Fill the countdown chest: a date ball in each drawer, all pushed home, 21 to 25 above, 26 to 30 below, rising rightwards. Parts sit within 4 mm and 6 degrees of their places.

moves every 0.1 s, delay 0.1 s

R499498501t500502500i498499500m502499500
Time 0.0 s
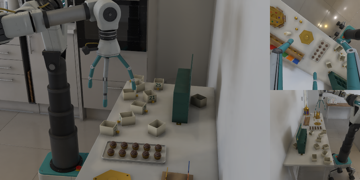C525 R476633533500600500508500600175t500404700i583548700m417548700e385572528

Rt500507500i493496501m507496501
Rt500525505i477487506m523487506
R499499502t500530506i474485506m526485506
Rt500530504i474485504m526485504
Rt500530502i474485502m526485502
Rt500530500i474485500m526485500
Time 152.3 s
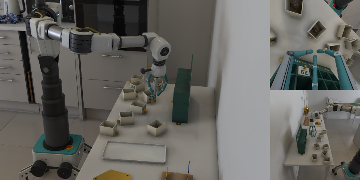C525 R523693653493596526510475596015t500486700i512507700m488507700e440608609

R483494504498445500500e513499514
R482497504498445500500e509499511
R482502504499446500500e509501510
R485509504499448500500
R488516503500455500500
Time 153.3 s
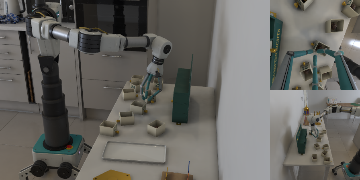C525 R512699653475597499411478541015t500486700i512507700m488507700e447610616

hold
R496502497
R492506493500499499500
R489510490
R488512490
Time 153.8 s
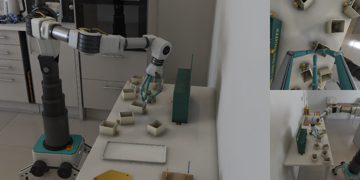C525 R512700652476597499411478540015t500486700i512507700m488507700e446611615

R491513493500499500500
R494514496
R497514499e502505502
R499513500
R499508501
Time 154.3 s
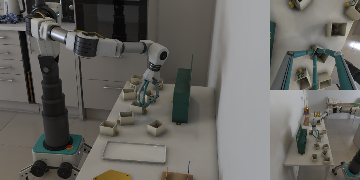C525 R509706648476597499410478539015t500486700i512507700m488507700e444614613

hold
Rm498500500
Ri501500500
R499500501m497500500
Ri502500500
Rt500505500i496497500m502497501
Rm502498501
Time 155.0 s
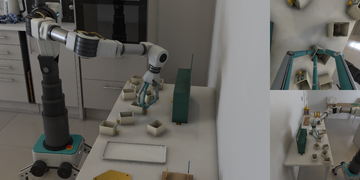C525 R509708648476597499410478539013t500486700i511507699m490507699e444614613

Rt500505500m503497500
Rt500501500i496497500m505497500
Ri495497500
Rm500499500
Rt500517493i482489490m518489490
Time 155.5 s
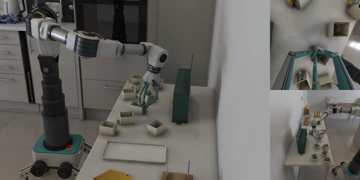C525 R509709648476597499410478539003t500490700i506504700m494504700e444614613

Rt500533484i464478476m537478476
Rt500544475i452471462m550471462
Rt500541477i452471463m549471463
R499494501500500498500t500539479
R498487501501502496500m549471464
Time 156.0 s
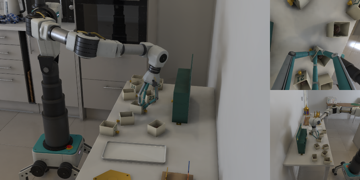C525 R509709648476597499410478539000t500495697i502504698m496503698e444614613

R497478501502508495500
R497470503502517494500
R500465509502528495500
R503463517501538497500e492486492
R506467526501545500500e499487499
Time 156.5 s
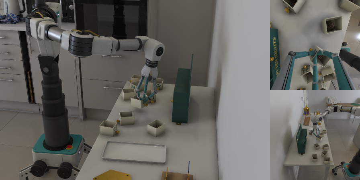C525 R509699650484598505419483557000t500495697i502504698m496503698e439611607

R509474532501550501500e502490502
R510483537502552501500e503494503
R510489538502553500500e502497502
R510493538502553500500e502498502
R509496538501553500500e503499503
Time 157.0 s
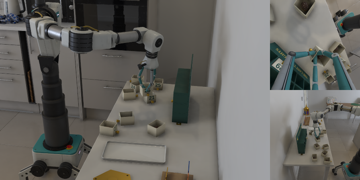C525 R513691664492598517477482596000t500495697i502504698m496503698e439606608

R509498538501553500500e503500503
R510499538501553500500e506500506
R510499538502553499500e507500507
R510500538502553499500e511500511
R509502539501553499500
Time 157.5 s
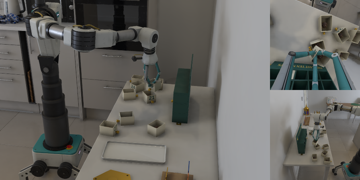C525 R518690680506598519549481585000t500495697i502504698m496503698e442606610

R510503541501553499500
R512504541501553498500
R513506541502552498500
R518506538503551497500e523507531
R526507532504550496500e523508534
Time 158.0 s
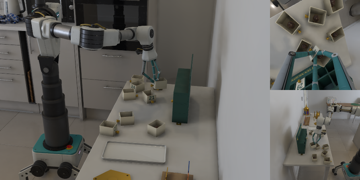C525 R524693696519598510593479529000t500495697i502504698m496503698e449607619

R530506523505542495500
R529504512504531495500
R523501504503518496500
R513499500502509497500
hold
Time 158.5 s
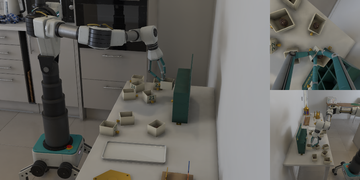C525 R536695702527596504595474481000t500495697i502504698m496503698e457610630

hold
hold
hold
R497501501496498494500
R495503502493496490500
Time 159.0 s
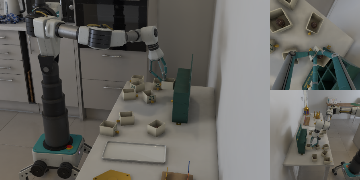C525 R537695702529596504594473479000t500495697i502504698m496503698e457610630

R494503503493494490500
R497501503495494495500
R503500504497499499500
R509500504499504502500
R509500504
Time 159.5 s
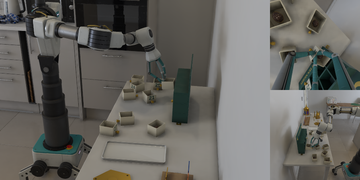C525 R537696702537593499592463486000t500495697i502504698m496503699e456611630

R507500503500504500500
R503503505
R501505506
R501504505500501500500e503501505
R503501502500500502500
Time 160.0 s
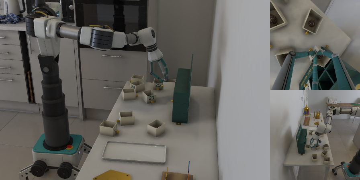C525 R540697704536593497592464482000t500495697i502504698m496503698e458612634

R507495498502498507500
R510491494503496511500
R514490491503492511500
R515492489502490507500
R511495492501491504500
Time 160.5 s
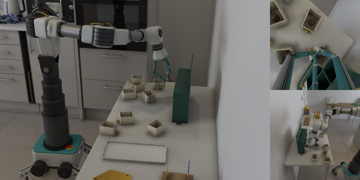C525 R543696702526597501596475486000t500495697i502504698m495503698e460610637

hold
R502498499
hold
hold
hold
hold
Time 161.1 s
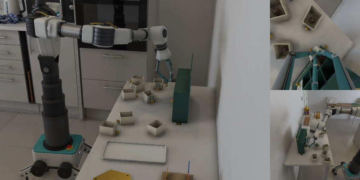C525 R545695700523597504597477492000t500495697i502504698m496503698e460610637

R509498499
R517497497
R517497498
hold
R503498500500501499500
hold
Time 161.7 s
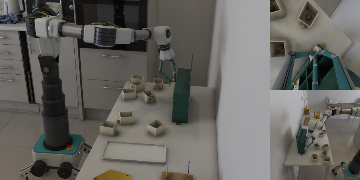C525 R550695699523597503597477492000t500495697i502504698m496503698e461611641

hold
hold
R499498501500500500500t500486500i506500501m497501501
Rt500489498
Rt500490498
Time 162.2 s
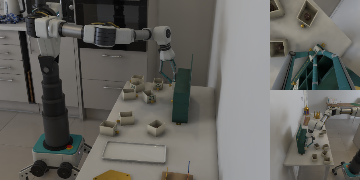C525 R551695699524597504597477491000t500493697i502503699m495503699e461611640

Rt500490500
Rt500496502
Rt500500502
Rt500504502
hold
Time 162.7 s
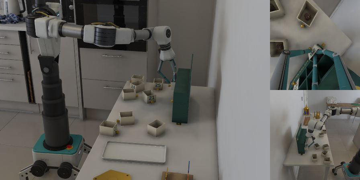C525 R551695699524597504597477491012t500480697i507504699m493504699e461611640

hold
hold
hold
R499493501
R499487501e500493500
R499482501499501499500t500499500e500490500
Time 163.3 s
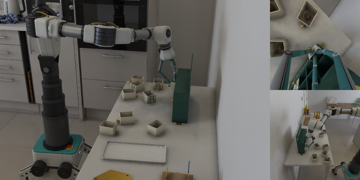C525 R551694699524597504597477491010t500482698i507504699m493504699e461610640

R497483500498503499500t500497501e500490500
R493487501496505496500t500497501e499492497
R488493501495507493500t500497501e496495491
R484498502495506490500e495497488
R481502503495506488500
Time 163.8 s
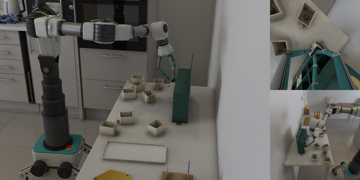C525 R549689699529596498595471487012t500479699i507504699m493504699e461606639

R484506504495504486500
R487511503496502484500
R491515503496501482500
R494517502497500482500
R500515502497500484500
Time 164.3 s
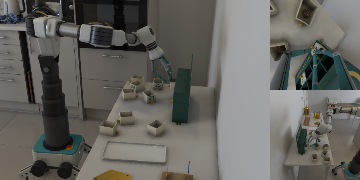C525 R545692699549587491585450485013t500478699i507504699m493504699e458609633

R508515501498500488500m499500501
R516513499499500493500m498499503
R523512497i500503501e503507506
R526512497500499500500i502506502m502499504e503504506
R525510497i502505502m502499504e503503506
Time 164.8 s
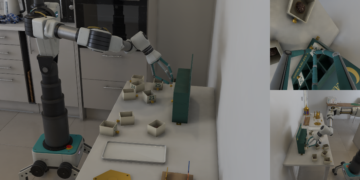C525 R549695698561579489577438486013t500478699i507504699m491504700e457614632

R514498498i501501500m501500499e501499502
Ri500498499
R497497501m499503497
R492498502m498504497
R491498502i501503501m497506498
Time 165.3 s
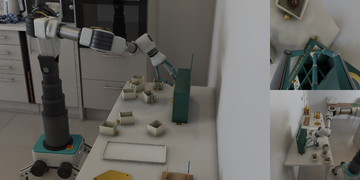C525 R554696698561579489578439487012t500478699i507504699m493504699e458615634

Ri500501500m498501500
Rm500499502
Ri500499500m501497502
hold
hold
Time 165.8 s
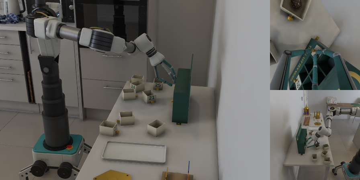C525 R552696698561579489578438486014t500478699i508505699m492505699e458615633

R488498500500498501500t500504500i504502500m496502500
R476498496501494503500
R463496483502483507500t500504500e473487456
R456495468503472512500t500504500e459478440
R455494455503463515500t500501500i497498499m503498499e451471436
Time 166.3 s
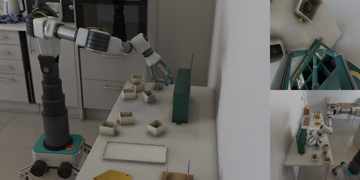C525 R544696695557582496582442495017t500483699i512507700m488507699e454613627

R458494450502459516500i500501500m499500500e450467444
R464493450500457515500t500502500i497498499m503498499e458464459
R469493452499457514500t500502500i502501500m498501500
R471493454497456512500
R472493455497454511500
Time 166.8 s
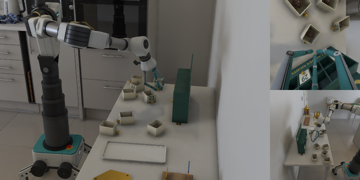C525 R527695675532592523581461544013t500486699i511506699m489506699e437600605

R470493455496452509500
R469494455495450508500e493499494
R468494455495448506500
R469494455495447505500
R469494454495447504500
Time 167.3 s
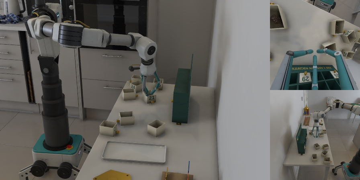C525 R514693656503596529537472589015t500486699i512507699m488507699e430598600

R468495454496448502500e496502497
R467495453496448501500e491500494
R466494453497449500500e488501492
R465495452498449500500e484501489
R465496451498450500500
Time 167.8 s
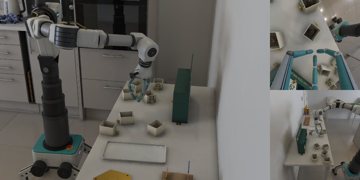C525 R500691635483597518467477591015t500486699i512507699m488507699e427599598

R463496449499451500500
R461497447499452501500
R460502447499455501500
R462508448499460501500e467508484
R468516457500469501500e471507487
